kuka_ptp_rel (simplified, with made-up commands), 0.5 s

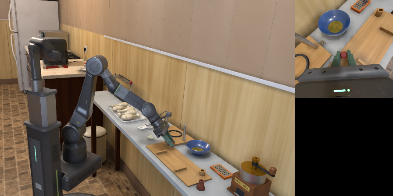R joints 68 26 94 -21 21 29, 196 -577 42, 12 -64 -76, -98 -18 0, 21. Torso joints 287. Base. Camera -955 -1029 691, 84 45 -31, 49 -87 6

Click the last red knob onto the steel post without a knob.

PTP_REL {A1 -0.25, A2 -3.20, A3 -4.57, A4 4.82, A5 7.48, A6 -5.19}
GRIP(0.0)
